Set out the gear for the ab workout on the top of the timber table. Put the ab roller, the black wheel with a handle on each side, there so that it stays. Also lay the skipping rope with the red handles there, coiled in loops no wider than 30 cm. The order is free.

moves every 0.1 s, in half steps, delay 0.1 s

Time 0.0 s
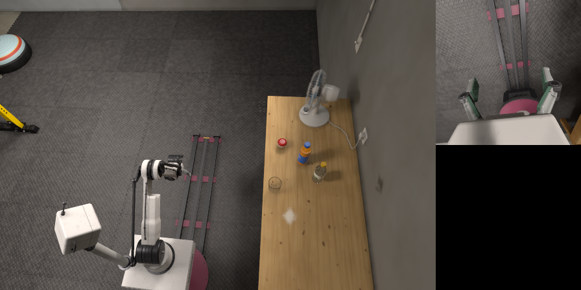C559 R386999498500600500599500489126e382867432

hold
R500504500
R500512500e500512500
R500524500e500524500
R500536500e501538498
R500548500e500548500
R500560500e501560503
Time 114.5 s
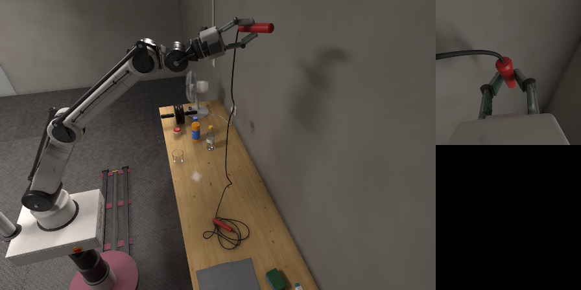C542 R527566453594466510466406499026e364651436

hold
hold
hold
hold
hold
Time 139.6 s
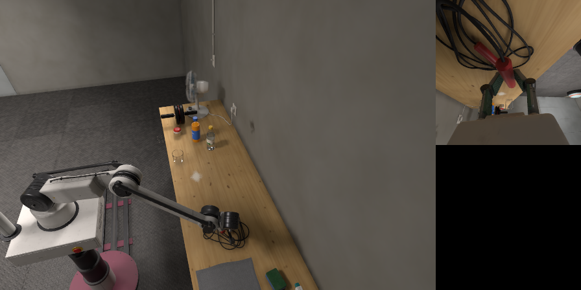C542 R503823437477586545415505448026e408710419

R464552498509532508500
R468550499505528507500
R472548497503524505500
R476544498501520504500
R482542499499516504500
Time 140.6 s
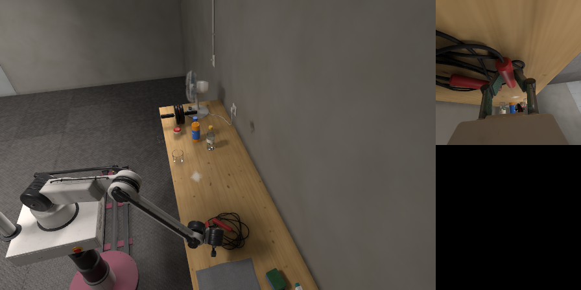C542 R494840437486582555403500475026e409713415

hold
R500500500500500500522
hold
hold
hold
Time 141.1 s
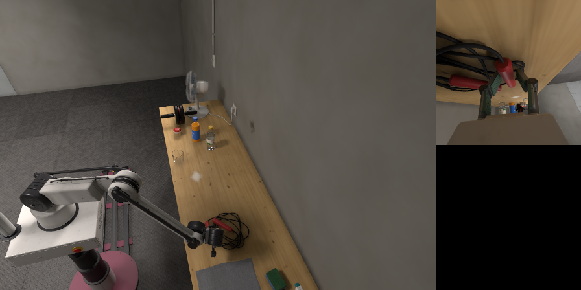C542 R494840437486582555403500475048e409713415

hold
hold
hold
hold
R503488494
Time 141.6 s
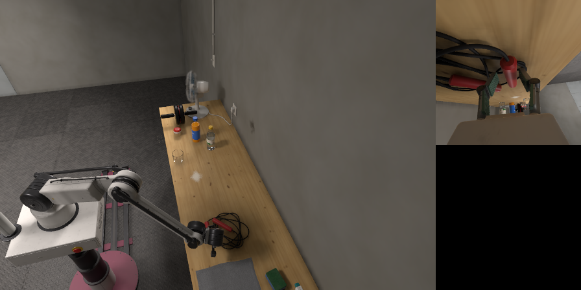C542 R494840437486582555403500475048e409713415

R504474487
R506458479
R506446479
R505424483498496498500
R504402490498488498500
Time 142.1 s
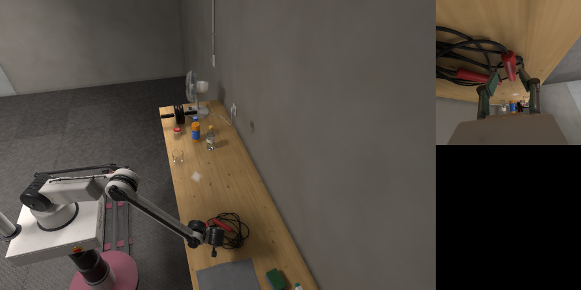C542 R495831433486583554403500474049e407707414

R507386497495474493500
R514384502492460488500
R521392508489450484500
R527404511489444484500
R531416511487442483500
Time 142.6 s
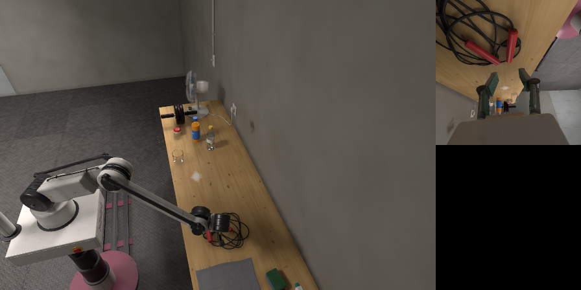C542 R498808434479587544415506448048e402695418

R535426510487442483500
R534430512487442483500
R534432512489442482500
R536434512489440482500
R538434513487440482500
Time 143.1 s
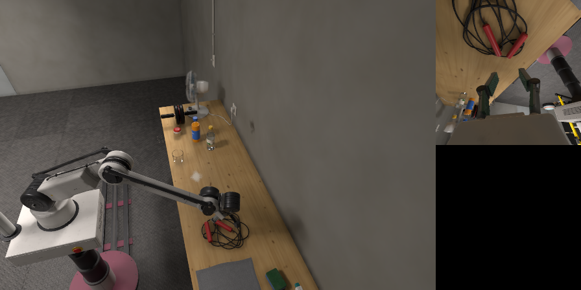C542 R505793436475593526445508417048e402693425

R538432513487442483500
R542430515487442483500
R544422516487442482500
R550416519487444482500
R552410519489450484500
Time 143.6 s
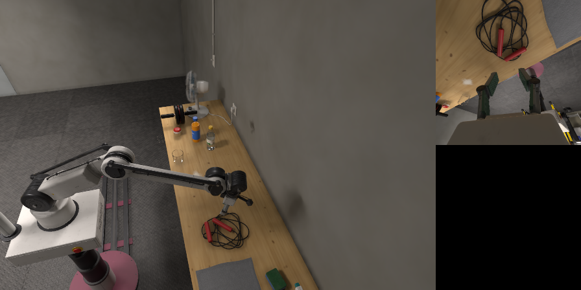C542 R515777439480598507486504401048e402693432

R552412519492460488500
R542428515493474491500
R532446512
R517468507
R510486504
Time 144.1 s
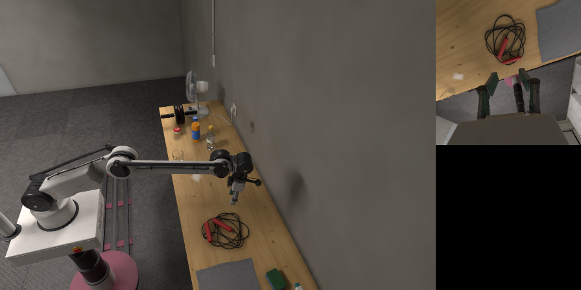C542 R523762442485599499505500400048e404699435

R502496500500500500500
R500500500
hold
hold
hold
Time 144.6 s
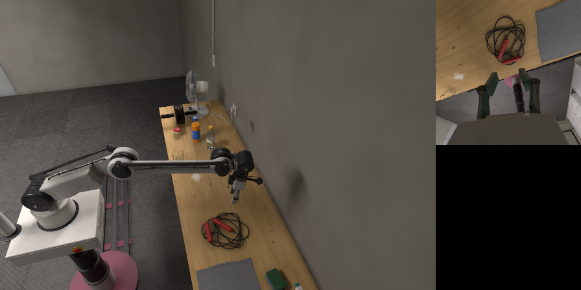C542 R523762442485599499505500400048e405699435

hold
hold
hold
hold
hold
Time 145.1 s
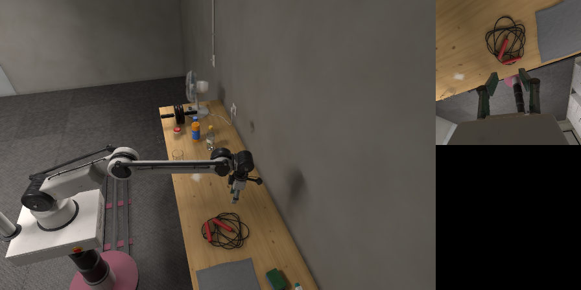C542 R523762442485599499505500400048e405699435

done
